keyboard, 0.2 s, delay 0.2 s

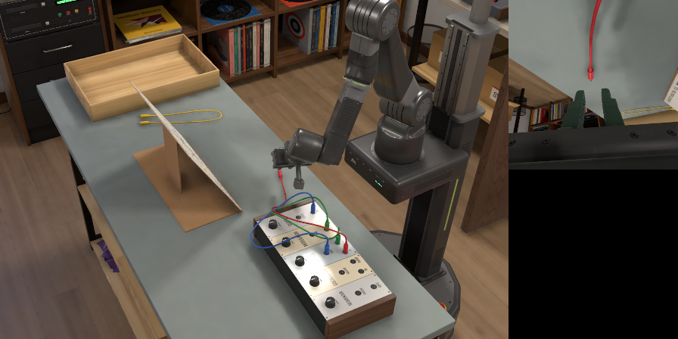R 88 1178 1460, -18 78 60, -98 -7 -21, 22. Base. Camera 2118, 0 63 77, 100 0 0

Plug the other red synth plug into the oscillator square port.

> a1 f3 w1
